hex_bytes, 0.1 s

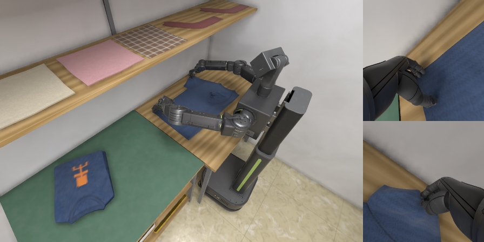R 116 931 1330, 1 100 -1, -62 1 79, 0, tips 12 45 99, 19 50 105, 3 50 105, -11 44 103, -23 46 92. L -149 971 934, 1 100 -1, 76 -2 -65, 56, tips 13 -5 105, 17 -73 105, 3 -73 105, -11 -74 102, -23 -73 92. Base. Camera 1766, 2 75 66, 100 -2 0

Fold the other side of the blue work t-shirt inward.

800800800800800800FFF80080080080080080080080080080080080080080080080080080080B7FF7FC4E5800800800800800800800800800800800800800800800800800800
